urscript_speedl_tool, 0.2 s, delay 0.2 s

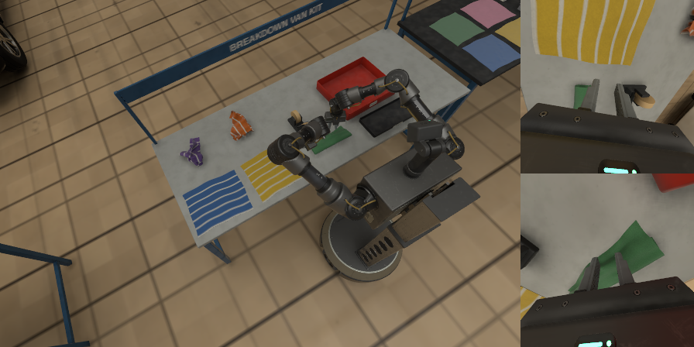R 306 1350 966, 0 100 0, 100 0 3, 28. L 113 1261 805, -19 93 32, -46 -37 81, 28. Base. Camera 1407, -8 89 45, 100 9 0

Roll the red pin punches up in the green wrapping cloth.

speedl(in_tool([-0.009, -0.015, 0.023, -0.01, 0.00, -0.53]), a=5) # right
rq_move(190) # right
speedl(in_tool([0.000, 0.000, 0.000, 0.00, 0.00, 0.00]), a=5) # left
rq_move(190) # left
set_base([0.000, 0.000, 0.00])
